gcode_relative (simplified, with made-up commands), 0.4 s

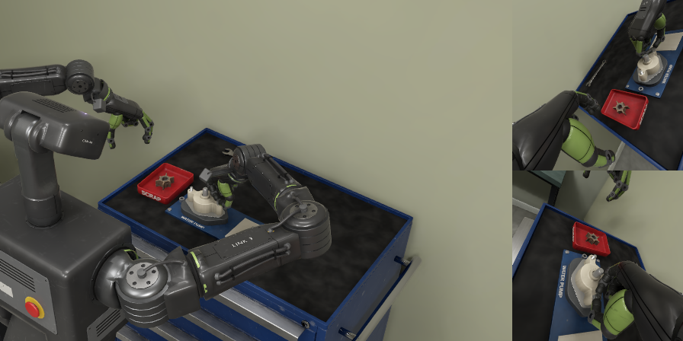R 513 -46 1019, -1 -1 -100, 45 89 -1, 2, tips 18 34 106, 20 58 107, 7 44 72, -10 40 64, -21 39 58. L 494 228 1103, 0 -1 -100, -85 53 0, 73, tips 15 -3 124, 24 -90 125, 7 -91 125, -10 -40 66, -22 -39 60. Base. Camera -595 -804 2111, 69 41 -59, 55 -84 6

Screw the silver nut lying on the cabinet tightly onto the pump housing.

T1 G91 G1 X0.1 Y-1.2 Z0.2 A-0.1 B-0.3 C-27.4 S0.0
T1 M100 (thumb) -0.6 0.2 0.9
T1 M100 (index) -0.5 -1.0 1.1
T1 M100 (middle) 0.0 0.3 -2.3
T1 M100 (ring) 0.0 0.1 -3.1
T1 M100 (little) -0.4 0.3 -2.8
T2 G91 G1 X-0.6 Y0.0 Z0.3 A0.0 B0.0 C0.0 S72.4
